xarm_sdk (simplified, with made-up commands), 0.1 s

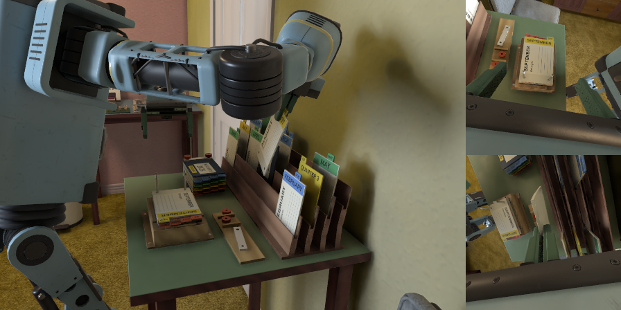R 418 -403 294, -8 37 -92, 83 -49 -27, 3. L 256 -144 225, -38 -64 -67, -86 51 0, 110. Base. Camera -246 -952 470, 64 70 -31, 74 -67 2
right.set_servo_cartesian([417.6, -403.3, 293.8, -163.7, -15.6, 55.0])
right.set_gripper_position(24)
left.set_servo_cartesian([256.0, -144.0, 225.0, 179.6, -48.2, -120.4])
left.set_gripper_position(850)
base.move(0.0, 0.0, 0.0)

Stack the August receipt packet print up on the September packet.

right.set_servo_cartesian([403.8, -402.4, 301.0, -156.1, -20.8, 49.1])
right.set_gripper_position(1)
left.set_servo_cartesian([255.8, -143.9, 225.2, 179.7, -48.2, -120.4])
